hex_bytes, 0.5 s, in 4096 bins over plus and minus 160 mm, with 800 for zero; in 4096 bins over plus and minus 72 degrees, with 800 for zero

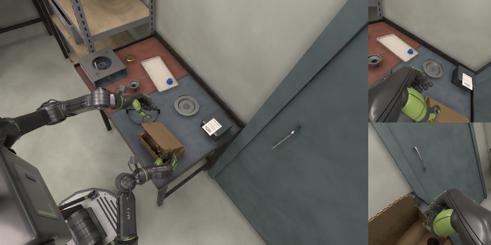R 55 873 321, 36 42 83, 93 -13 -33, 0, tips 15 38 124, 20 55 125, 4 52 124, -13 52 121, -27 50 109. L -43 805 492, 75 58 -31, -22 -22 -95, 44, tips 15 -18 124, 21 -76 126, 4 -76 125, -13 -77 122, -27 -79 109. Base. Camera 997, 11 87 48, 99 -13 0

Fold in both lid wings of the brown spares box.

800800800800800800FFF800800800800800800800800800800800800800800800932831B375D873F7EB8B4800800800800800800800800800800800800800800800800800800
